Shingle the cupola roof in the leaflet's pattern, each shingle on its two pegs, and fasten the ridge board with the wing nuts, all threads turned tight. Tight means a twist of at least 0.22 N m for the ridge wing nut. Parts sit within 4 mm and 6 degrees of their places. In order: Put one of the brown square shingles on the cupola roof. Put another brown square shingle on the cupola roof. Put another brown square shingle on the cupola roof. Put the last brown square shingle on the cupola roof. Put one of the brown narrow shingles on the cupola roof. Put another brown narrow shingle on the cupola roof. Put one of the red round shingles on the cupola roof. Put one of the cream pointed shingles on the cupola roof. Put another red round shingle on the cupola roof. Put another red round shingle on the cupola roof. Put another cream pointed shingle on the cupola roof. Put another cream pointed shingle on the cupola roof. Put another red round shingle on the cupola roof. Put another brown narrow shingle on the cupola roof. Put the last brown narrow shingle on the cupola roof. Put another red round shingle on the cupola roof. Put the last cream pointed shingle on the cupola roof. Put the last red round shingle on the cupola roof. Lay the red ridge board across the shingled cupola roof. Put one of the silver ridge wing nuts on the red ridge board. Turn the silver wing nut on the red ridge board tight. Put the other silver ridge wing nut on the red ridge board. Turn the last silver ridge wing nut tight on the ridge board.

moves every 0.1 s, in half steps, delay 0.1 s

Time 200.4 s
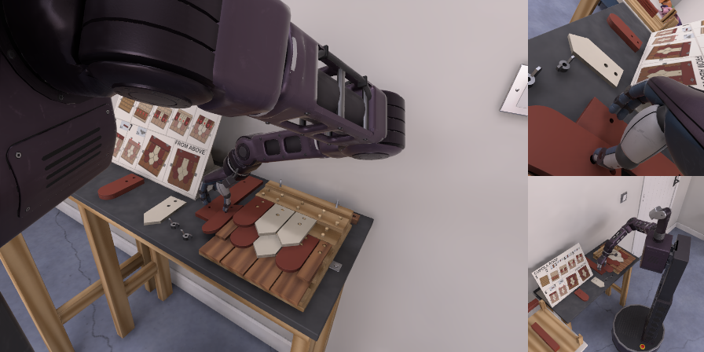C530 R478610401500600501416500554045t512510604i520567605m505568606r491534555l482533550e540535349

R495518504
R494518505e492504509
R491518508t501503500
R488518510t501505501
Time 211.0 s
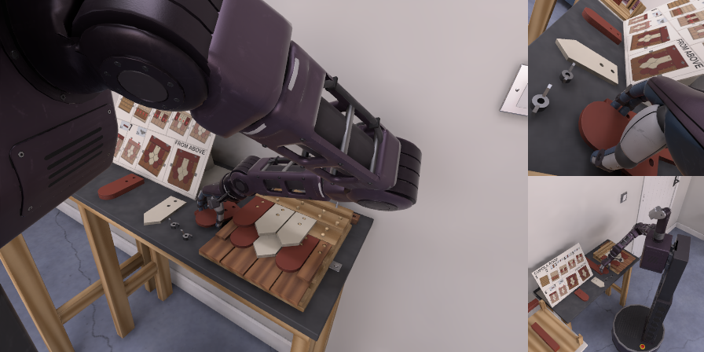C530 R476614394489599507436487575053t513508605i520573606m505573605r492534556l482533550e542546334

Rt500503500i500498500m500497500r500500499l500500499
Rt501510499i500496500m500496499r500500497l501500498
Rt501512499i500495500m500494499
Rt500511499l501500498
Rt500512499i499493500m500492499r500500498l501500498
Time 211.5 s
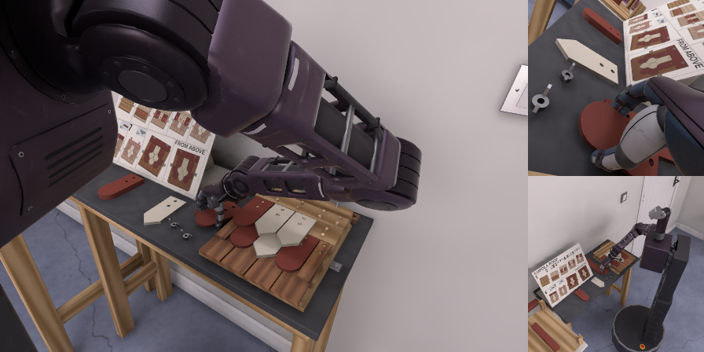C530 R476614394489599507436487575051t513508605i520572606m505572605r492534553l482533549e542546334

Rr500500498
Rr500500498l500500498
Rr500500498l500500498
R498494501
R500484500r500500498l500500498
R499466498
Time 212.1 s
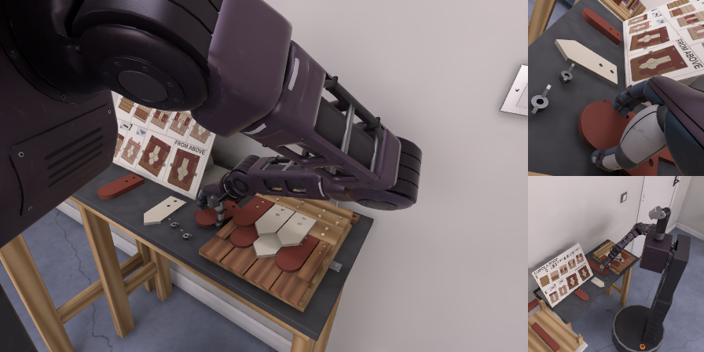C530 R476613394489599507435487575051t513508605i520572606m505571605r492533550l482533545e542546334

R499446498
R509432495
R526424487500498500500r500501499l500501499
R550428475497494500500
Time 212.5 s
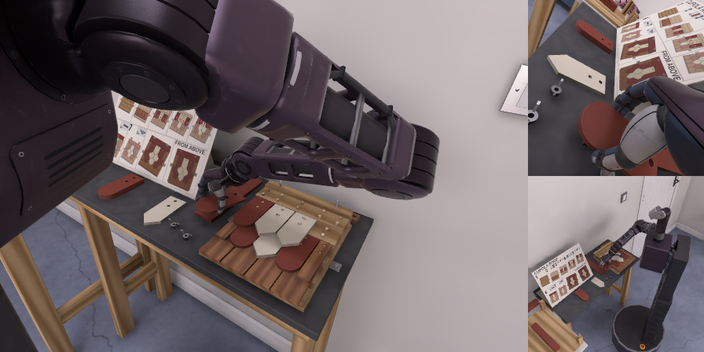C530 R477601394489599507435487575051t513508605i520572606m505571605r492533549l482533544e545541333

R575438462494490499500
R592456454492486499500
R597476452492484499500r500501499l500501500
R597492455490484498500
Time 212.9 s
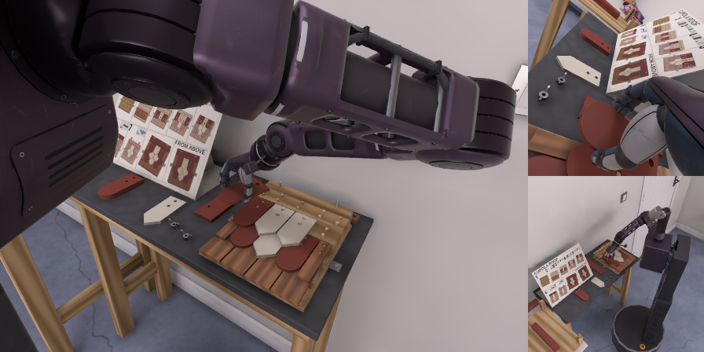C530 R494590385489599503430491570051t513508605i520572606m505571605r492534548l482534543e554525324

R597498455490484498500
R596506453492484499500
R596516453492484499500
R594532454492484499500
